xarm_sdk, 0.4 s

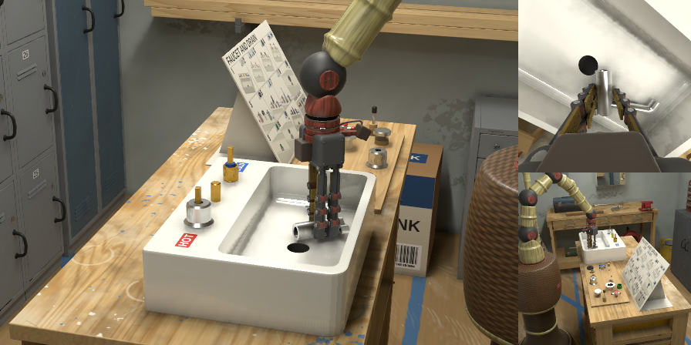R 328 415 929, -4 1 -100, 86 -50 -4, 37. Base. Camera -470 1630 1606, 57 -73 -37, -79 -62 2
arm.set_servo_cartesian([328.0, 415.3, 928.6, -177.9, 0.5, 59.9])
arm.set_gripper_position(237)
base.move(0.0, 0.0, 0.0)

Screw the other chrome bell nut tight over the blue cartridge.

arm.set_servo_cartesian([327.9, 415.5, 930.8, -178.0, 0.6, 59.9])
arm.set_gripper_position(308)
base.move(-0.1, 0.2, 0.0)
